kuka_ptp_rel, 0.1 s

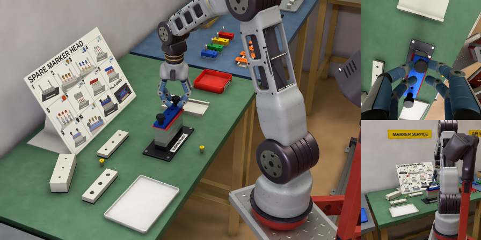R joints 75 17 111 0 52 135, 418 -465 144, 0 1 -100, -86 50 1, 24, tips 18 -19 147, 18 21 147, -18 17 146, -18 -16 146. Torso joints 378. Base. Camera 1003 909 1078, -33 -76 -56, -91 41 0

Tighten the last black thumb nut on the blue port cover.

PTP_REL {A1 -0.22, A2 0.32, A3 -0.60, A4 -0.23, A5 0.27, A6 11.03}
GRIP(9.0)
